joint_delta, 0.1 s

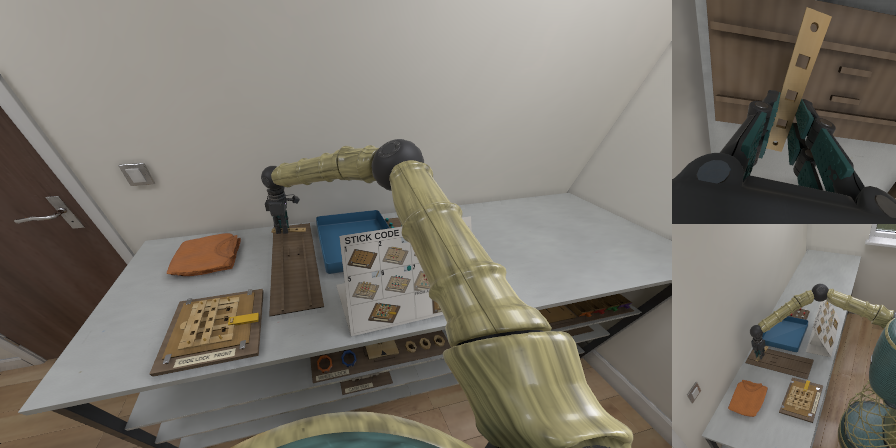R joints 105 11 54 64 -61 -69 -35, 931 -5 917, 1 0 -100, -98 22 0, 21. Torso joints 638. Base. Camera 135 -24 1501, 77 -21 -60, -27 -96 0

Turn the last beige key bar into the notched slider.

R530502493561508513628479
